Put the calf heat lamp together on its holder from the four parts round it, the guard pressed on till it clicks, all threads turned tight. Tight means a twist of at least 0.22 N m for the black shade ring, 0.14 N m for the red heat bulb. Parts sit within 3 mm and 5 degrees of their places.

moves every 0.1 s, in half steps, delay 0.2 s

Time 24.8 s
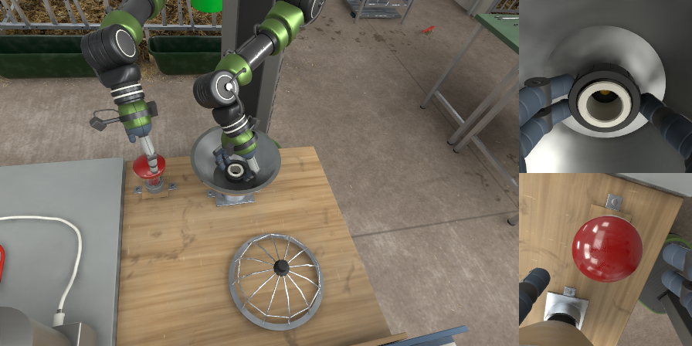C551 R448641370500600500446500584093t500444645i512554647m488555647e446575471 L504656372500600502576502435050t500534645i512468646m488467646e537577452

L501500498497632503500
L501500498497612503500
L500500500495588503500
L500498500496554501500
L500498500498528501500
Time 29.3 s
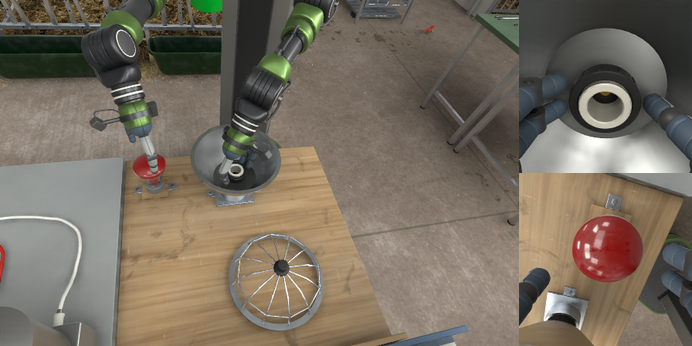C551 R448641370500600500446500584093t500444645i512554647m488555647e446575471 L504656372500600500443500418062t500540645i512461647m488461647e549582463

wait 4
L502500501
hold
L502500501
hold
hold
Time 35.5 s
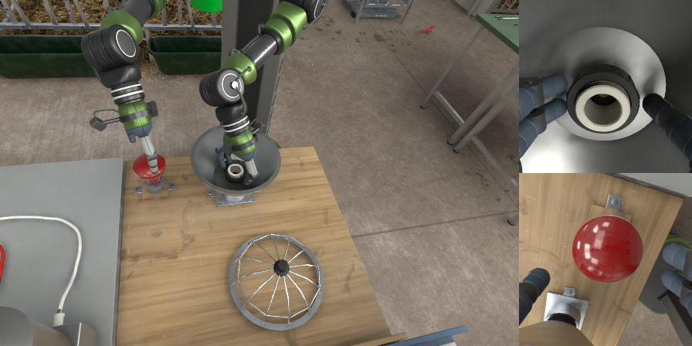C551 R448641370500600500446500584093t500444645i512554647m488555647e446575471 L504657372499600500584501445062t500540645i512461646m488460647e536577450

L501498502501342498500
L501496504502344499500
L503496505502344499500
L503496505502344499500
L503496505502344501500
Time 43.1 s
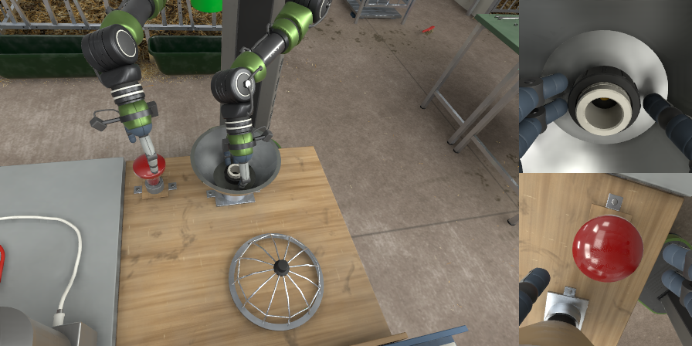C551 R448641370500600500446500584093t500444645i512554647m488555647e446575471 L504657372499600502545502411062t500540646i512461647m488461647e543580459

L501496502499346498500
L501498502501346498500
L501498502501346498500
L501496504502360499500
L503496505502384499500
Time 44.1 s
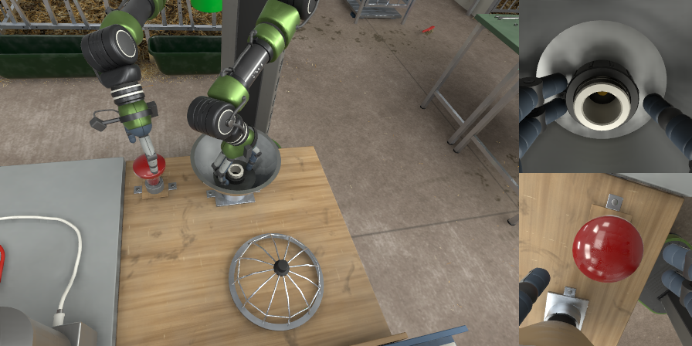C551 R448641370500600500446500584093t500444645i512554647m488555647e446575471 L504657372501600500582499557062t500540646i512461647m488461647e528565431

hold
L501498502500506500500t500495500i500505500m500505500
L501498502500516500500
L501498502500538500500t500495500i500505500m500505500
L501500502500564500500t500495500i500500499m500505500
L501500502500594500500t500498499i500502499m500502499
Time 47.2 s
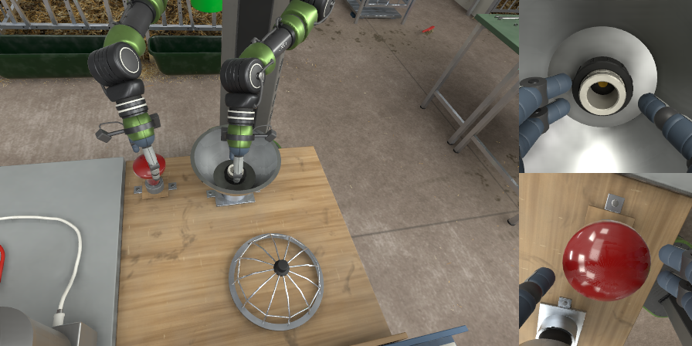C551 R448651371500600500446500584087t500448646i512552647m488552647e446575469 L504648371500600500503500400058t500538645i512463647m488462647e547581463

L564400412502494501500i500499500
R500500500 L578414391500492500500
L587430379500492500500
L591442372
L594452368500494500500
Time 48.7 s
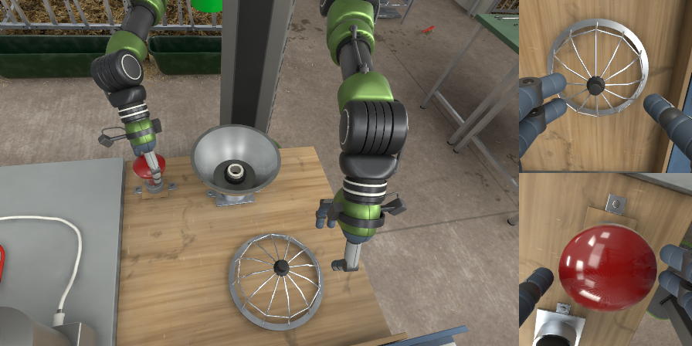C551 R449653370500600500446500584088t500447646i512552647m488552647e446574469 L549623307499600501511501401063t500541645i512460647m488460647e552554410

hold
hold
hold
R499498502
hold
hold
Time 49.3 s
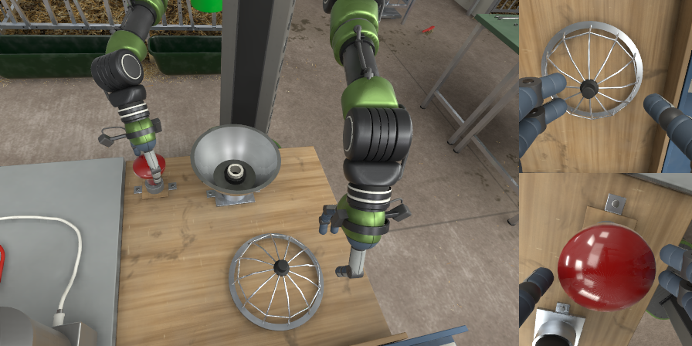C551 R449653371500600500446500584088t500447646i512552647m488552647e446574469 L550623306499600500512500401063t500541645i512460647m488460647e552553409

hold
Rt500508500i500492500m500492500
Rt500512500i500489500m500488500 L499496504
Rt500512500i500489500m500488500
Rt500501500i500499500m500499500
Rt500504500i500498500m500498500
Rt500508500i500495500m500495500
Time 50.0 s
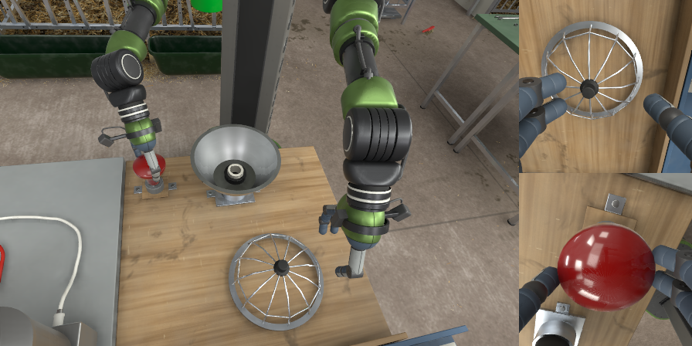C551 R449653371500600500446500584074t500454646i512546647m488545647e446574469 L549623306499600500512500401063t500541645i512460647m488460647e552553410

R499488502
R499468502t500510499i500492499m500492499
R499444502500498500500
R499422502500496500500
R505402504500482500500i500492500
R513382504500462500500
R528370504500438500500
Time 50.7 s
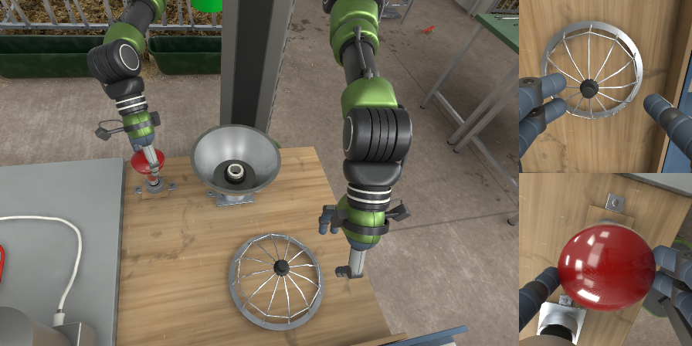C551 R449646370500600500446500584073t500455645i512545646m488545646e446575471 L549623306499600500512500401063t500541645i512460647m488460647e552553410

R545366502501420498500
R565378504501410498500
R586392503501404498500
R604416506500400500500 L499498504
R619438506500398500500
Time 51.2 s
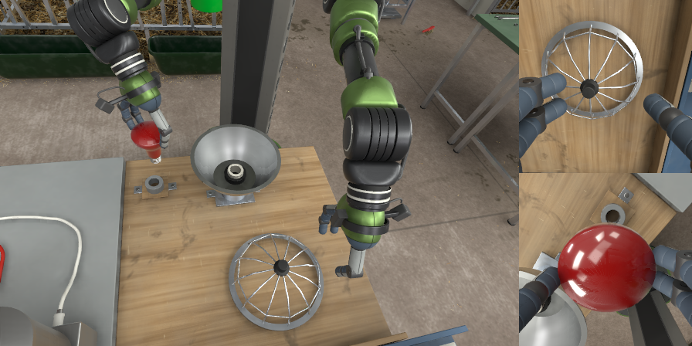C551 R457620371500600500414500550073t500455645i512545647m488545646e447573465 L549623306499600500512500401063t500541645i512460647m488460647e552553410

R627464506502398499500
R631486505502398499500
R631508507502398499500
R629528507501398498500
R616548507501408498500
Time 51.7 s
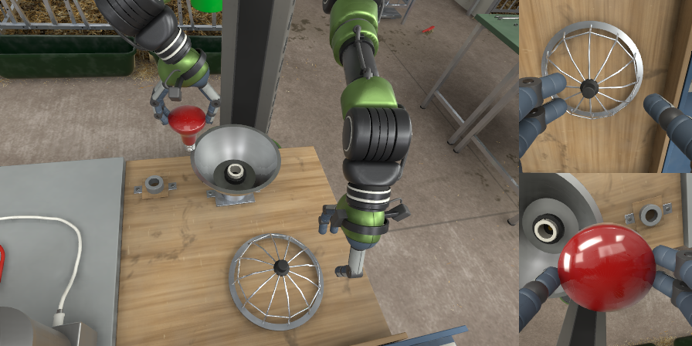C551 R481611371499600500402499482073t500455645i512545647m488545646e456565453 L549623306499600500512500401063t500541645i512460647m488460647e552553410

R600566507501424498500
R571572507501446498500
R540566507499468498500
R515548506
hold
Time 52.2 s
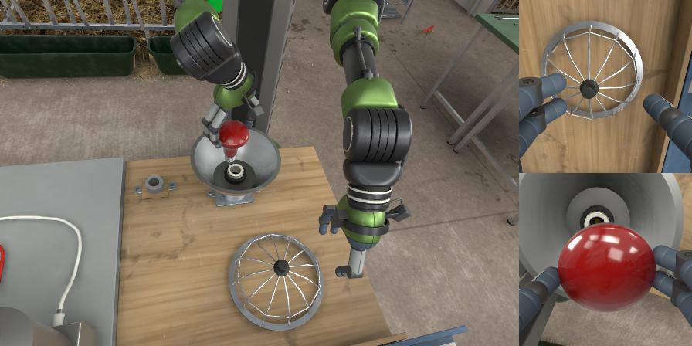C551 R501621372500600501424500435073t500455645i512545647m488545646e466556444 L550623306499600500512500401063t500541645i512460647m488460647e552553410

R499510504
R497502503500500500500
hold
hold
hold
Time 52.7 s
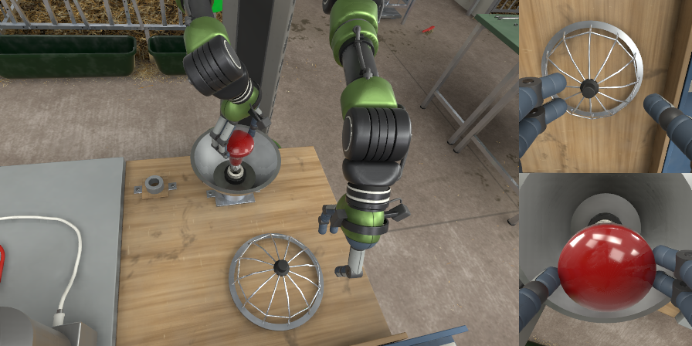C551 R503627372501600500429501430073t500455645i512545647m488545646e468553442 L549623306499600500512500401063t500541645i512460647m488460647e552553410

hold
hold
R496496505
R496496507
hold
hold
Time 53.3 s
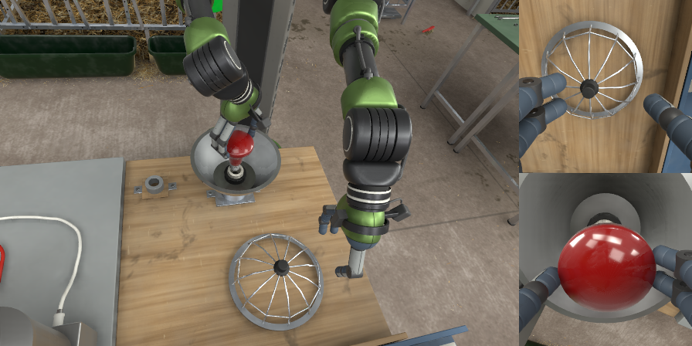C551 R503627372501600500429501430073t500455645i512545647m488545646e468553442 L549623306499600500512500401063t500541645i512460647m488460647e552553410

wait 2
R501498502
R506502502498500501500
R506506502498494501500
R503510505498488501500
R499510504500484500500
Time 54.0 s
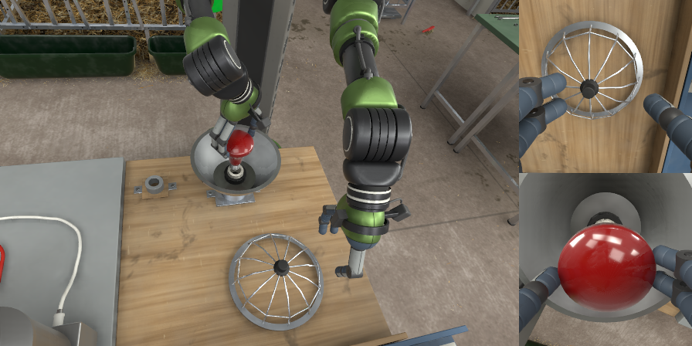C551 R503627372500600500429500430073t500455645i512545647m488545646e468553442 L549623306499600500512500401063t500541645i512460647m488460647e552553410

R499512504500482500500
R499512504500482500500
R499512504500480500500
R499512504500480500500
R498508506500482500500
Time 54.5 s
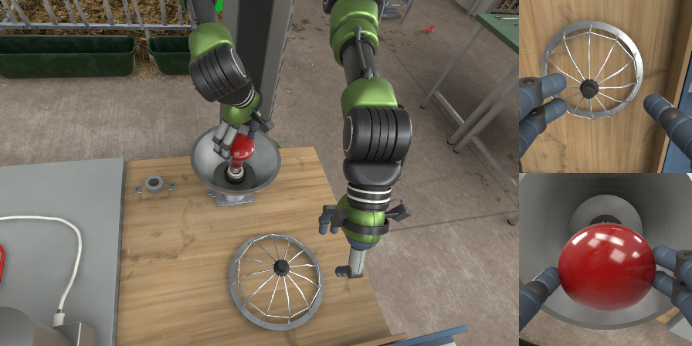C551 R503630372500600500437500422073t500455645i512545647m488545646e470548438 L549623306499600500512500401063t500541645i512460647m488460647e552553410

hold
hold
hold
R497498503
hold
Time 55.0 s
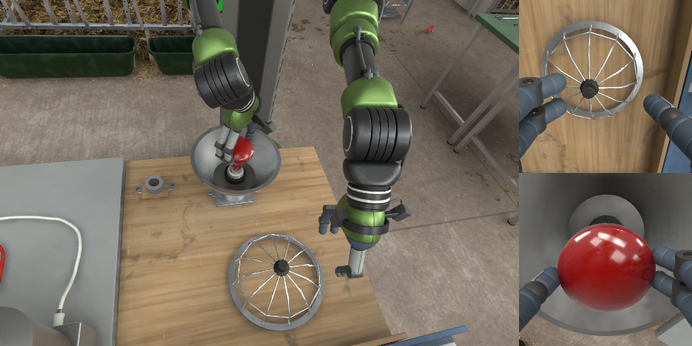C551 R504632372500600500445500417073t500455645i512545647m488544646e471544435 L549623306499600500512500401063t500541645i512460647m488460647e552553410

hold
hold
R499498504500518500500
R499498504500542500500
R499498504498582499500
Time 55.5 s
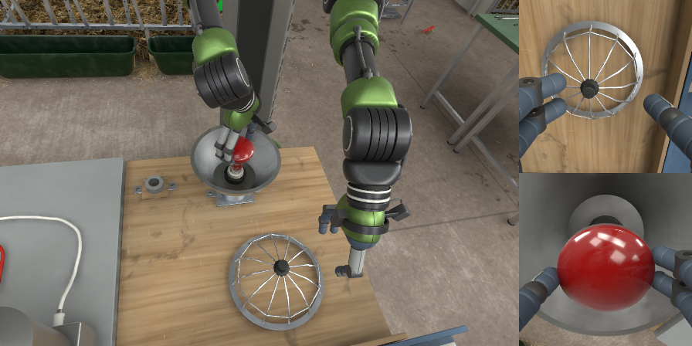C551 R503632372500600500445500417073t500455645i512544647m488544646e471544435 L549623306499600500512500401063t500541645i512460647m488460647e552553410

R497498503498614499500
R497498503499638498500
R498498501499648498500
R498498501499652498500
R499498502499652498500
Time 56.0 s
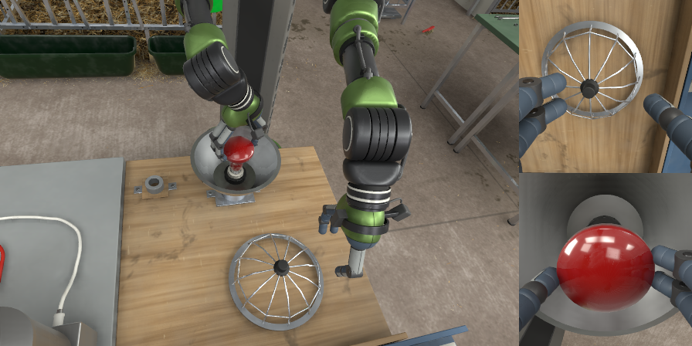C551 R503632372499600499410498457073t500454645i512544647m488544646e466558447 L549623306499600500512500401063t500541645i512460647m488460647e552553410

R498498501499652498500
R498498501497646497500
R499498502496626499500
R500498500496600499500
R500498500496562499500
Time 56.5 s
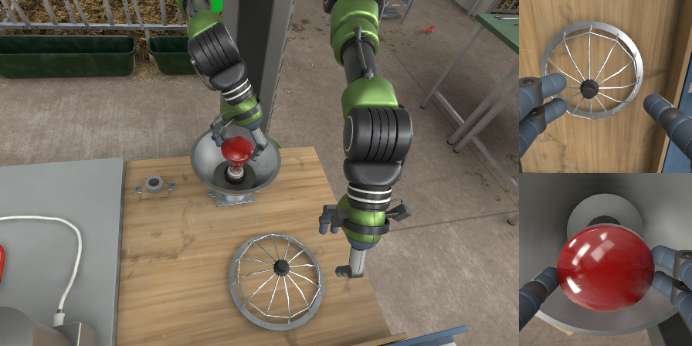C551 R503632372499600501418499558073t500454645i512544647m488544646e463571464 L550623306499600500512500401063t500541645i512460647m488460647e552553410

hold
R499498502498512499500
hold
hold
hold
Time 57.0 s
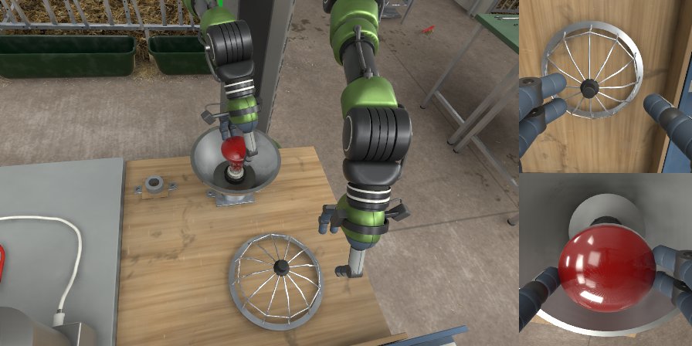C551 R503632372499600499452500588073t500455645i512545647m488545646e465573469 L549623306499600500512500401063t500541645i512460647m488460647e552553410

R499498502500496500500t500504500i500496500m500496500
R498498501500494500500t500499500i500499500m500499500
R499498502502488501500t500498500i500501500m500501500
R499498502504480501500t500497500i500502500m500503500
R499498502505458504500t500496500i500504500m500504500
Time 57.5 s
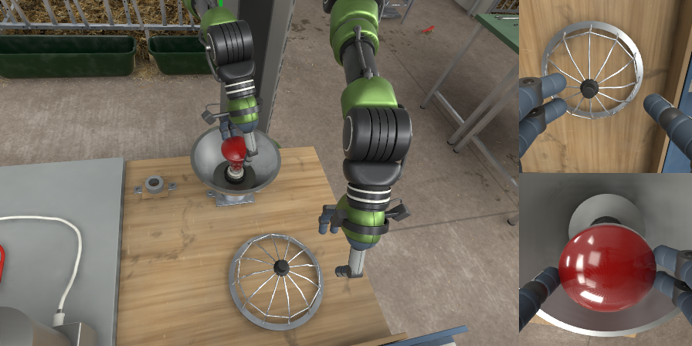C551 R503632372499600500451500587075t500454645i512546647m488546646e465573469 L549623306499600500512500401063t500541645i512460647m488460647e552553410

R499498502509434507500t500494500i500506500m500506500
R501498504511402511500i500504500m500504500
R503498505512376516500m500502500
R503498505509360519500
R503498505505352518500
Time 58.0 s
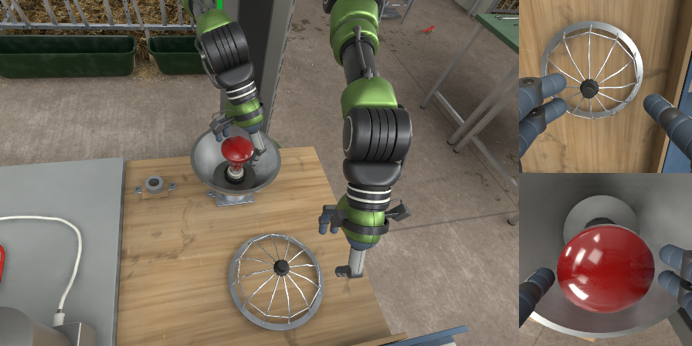C551 R503633372493600504421492560087t500448645i512552647m488552646e465570464 L549623306499600500512500401063t500541645i512460647m488460647e552553410

R503496505503350511500
R502496507501348504500
R498496508502348501500
R496498507502350501500
R496498507502350501500
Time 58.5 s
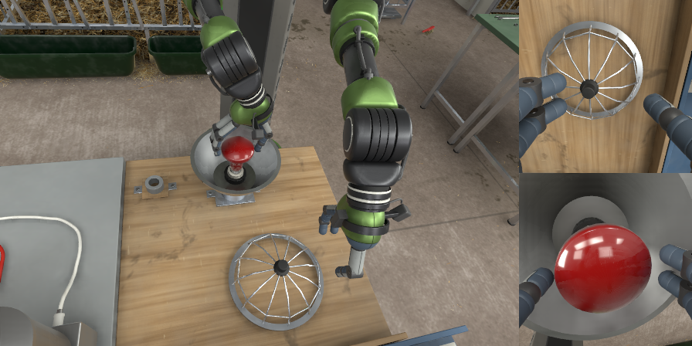C551 R503632372484598491413482454087t500448645i512552647m488552646e469560450 L550623306499600500512500401063t500541645i512460647m488460647e552553410

R496496505502350501500
R496496505502350501500
R496496505502350501500
R496498507502350501500
R495498505502348501500
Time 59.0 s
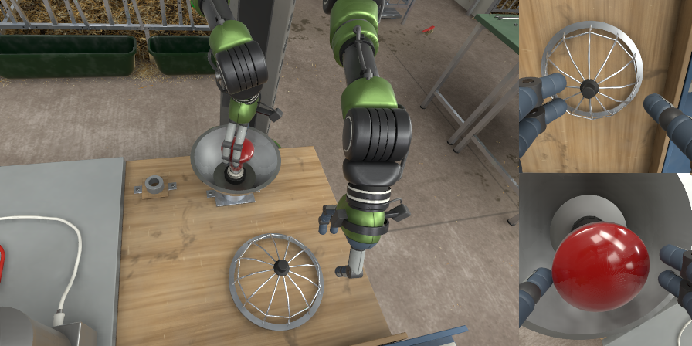C551 R503633372497598482487481403087t500447645i512552647m488552646e473555445 L549623306499600500512500401063t500541645i512460647m488460647e552553410

R495498505502348501500
R495498503502348501500
R495498503501350502500
R496496501499350502500
R496496501499350502500
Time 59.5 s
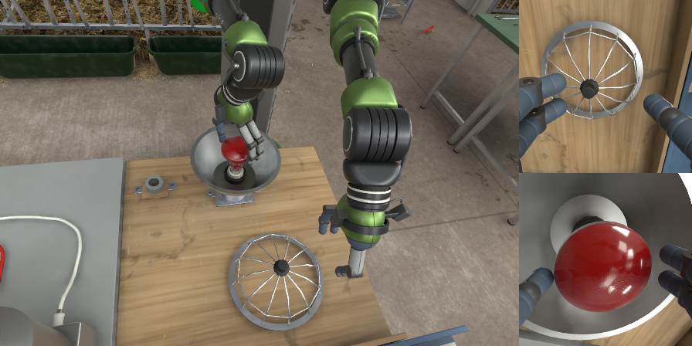C551 R503633372515598489578482440087t500447645i512552647m488552646e476554445 L549623306499600500512500401063t500541645i512460647m488460647e552553410

R498498501499348502500
R498498499499348502500
R498498499499348502500
R500498500499350502500
R500498500498350501500
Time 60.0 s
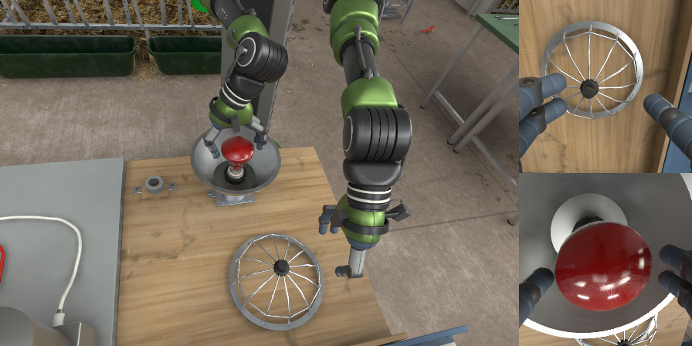C551 R503632372516598509586482548087t500447645i512552647m488552646e474561454 L549623306499600500512500401063t500541645i512460647m488460647e552553410

R502498501498350501500
R500498500498354499500
R500498500498374499500
R500498500498400499500
R500498500498436499500
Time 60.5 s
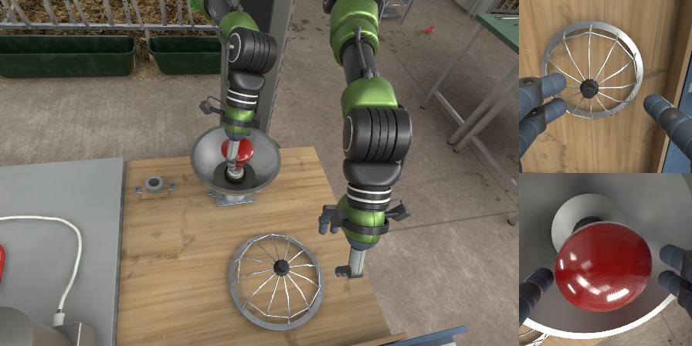C551 R503632372500598518504482598087t500447645i512552647m488552646e470566459 L549623306499600500512500401063t500541645i512460647m488460647e552553410

hold
R497498503498488499500
hold
hold
hold
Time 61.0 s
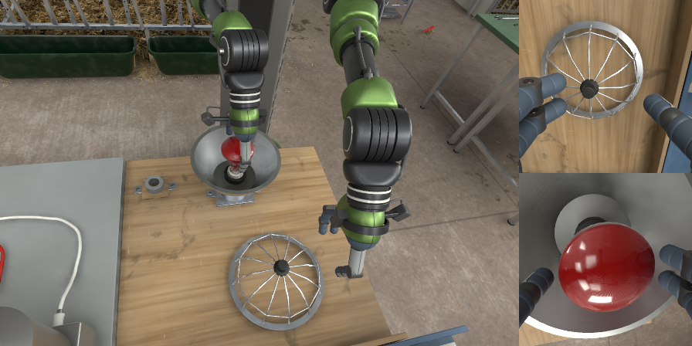C551 R503632371496599517477483596087t500447645i512552647m488552646e469567459 L549623306499600500512500401063t500541645i512460647m488460647e552553410

R499498504500502500500t500509500i500492500m500490500
R499498504500506500500t500512500i500488500m500487500
R499498504500510500500t500512500i500488500m500488500
R499498502500518500500t500502500i500499500m500498500
R498498501500536500500t500505500i500498500m500497500
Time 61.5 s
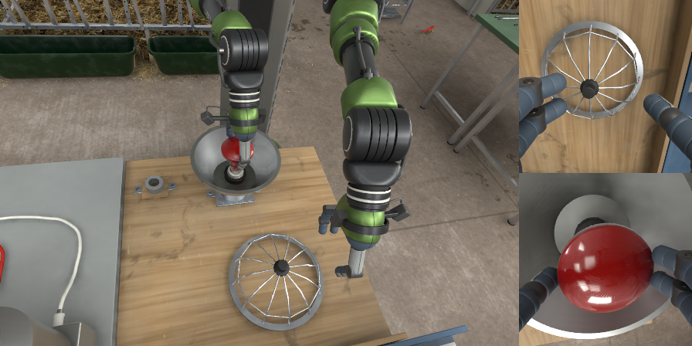C551 R503632371496599517479483596073t500454645i512544647m488544646e469567460 L549623306499600500512500401063t500541645i512460647m488460647e552553410

R495498503500560500500t500509500i500496500m500494500
R495500505500592500500i500495500
R494500507500620500500t500510499i500493500m500492500
R494500507499640502500m500492500
R494500507499648502500
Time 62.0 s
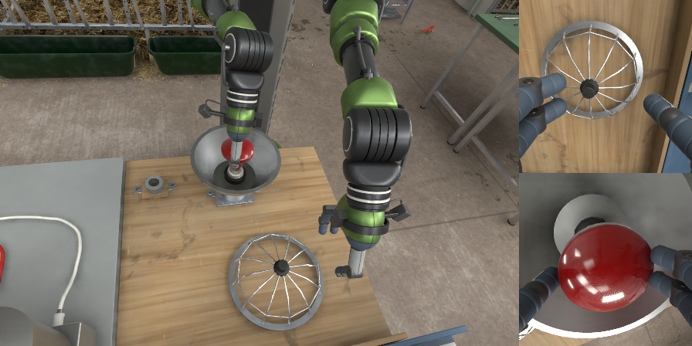C551 R503632371504598517524482596072t500455646i512544647m488543646e471566458 L549623306499600500512500401063t500541645i512460647m488460647e552553410

R495500509499652502500
R495500509499652502500 L499496504
R497500510499652502500
R497500510501652502500
R499500510501652502500
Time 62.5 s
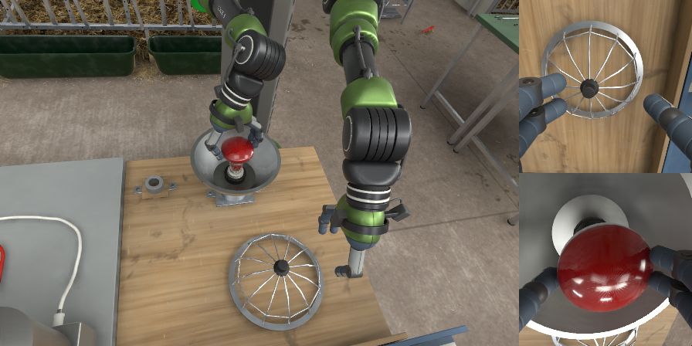C551 R503633372517598505594482528071t500455645i512543647m488543646e475560453 L549623306499600500512500401063t500541645i512460647m488460647e552553410

R500500508501652502500
R502500509503652503500
R502500509504652501500
R502500507502652501500
R502500507502652501500
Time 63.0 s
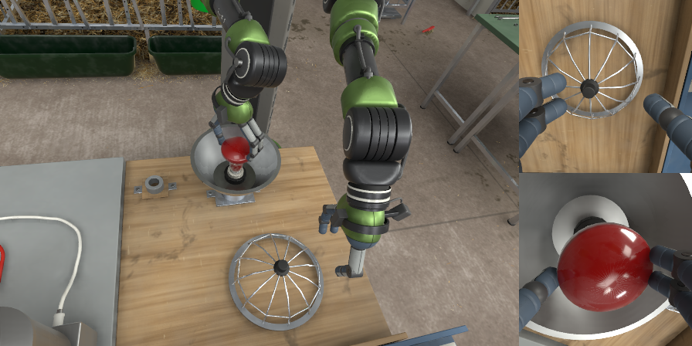C551 R503633373514598489577482439071t500455645i512543647m488543646e476555447 L549623306499600500512500401063t500541645i512460647m488460647e552553410

R505500505502652499500
R505500504502652499500
R503500503503652497500
R504500501503652497500
R504500501501652496500
